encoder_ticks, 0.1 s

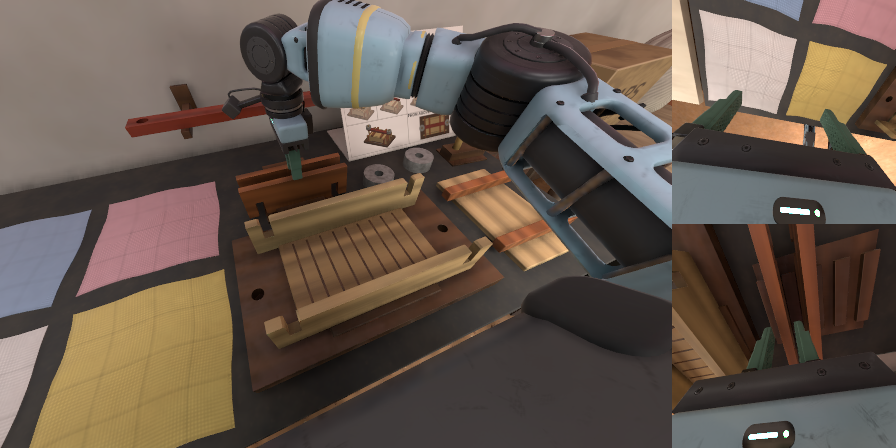R joints 136 15 -97 64 100 -91 -41, 639 -98 110, 1 0 -100, 100 0 1, 29. L joints 24 124 25 108 125 -89 29, 433 394 243, 0 0 -100, 0 -100 0, 110. Torso joints 265. Base. Head -22 50. Camera 228 -29 411, 60 -24 -77, -37 -93 0
3598,2218,948,2778,3189,1015,1577,29,2327,3458,2332,3280,3469,1032,2378,110,265,0,0,2048,1799,2617

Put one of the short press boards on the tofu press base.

3596,2218,948,2779,3187,1017,1578,29,2326,3458,2332,3280,3469,1032,2378,110,265,0,0,2048,1799,2617
